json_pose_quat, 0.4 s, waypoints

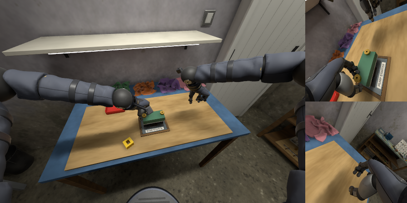R 566 -266 148, 0 0 -100, 33 -94 0, 36, tips 15 22 124, 24 72 125, 6 72 125, -10 40 66, -21 39 60. L 489 33 119, -1 1 -100, -86 51 1, 29, tips 15 -24 125, 24 -69 126, 6 -68 126, -10 -42 62, -21 -40 57. Base. Head -2 43. Camera 133 -2 557, 73 -2 -69, -3 -100 0
{"right": {"position": [0.566, -0.266, 0.148], "rotation": [0.000, -0.986, -0.166, 0.000], "gripper": 0.036, "thumb": [0.015, 0.022, 0.124], "index": [0.024, 0.072, 0.125], "middle": [0.006, 0.072, 0.125], "ring": [-0.010, 0.040, 0.066], "little": [-0.021, 0.039, 0.060]}, "left": {"position": [0.489, 0.033, 0.119], "rotation": [0.000, 0.495, -0.869, -0.006], "gripper": 0.029, "thumb": [0.015, -0.024, 0.125], "index": [0.024, -0.069, 0.126], "middle": [0.006, -0.068, 0.126], "ring": [-0.010, -0.042, 0.062], "little": [-0.021, -0.040, 0.057]}, "base": [0.000, 0.000, 0.000], "head": [-0.034, 0.755]}

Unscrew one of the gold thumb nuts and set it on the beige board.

{"right": {"position": [0.565, -0.266, 0.148], "rotation": [0.000, -0.986, -0.166, -0.001], "index": [0.024, 0.073, 0.125], "middle": [0.006, 0.071, 0.125], "ring": [-0.010, 0.041, 0.067]}, "left": {"position": [0.491, 0.033, 0.120], "rotation": [0.000, 0.246, -0.969, -0.001], "gripper": 0.030, "middle": [0.007, -0.068, 0.126], "ring": [-0.010, -0.041, 0.065], "little": [-0.021, -0.039, 0.058]}, "base": [0.000, 0.000, 0.001]}
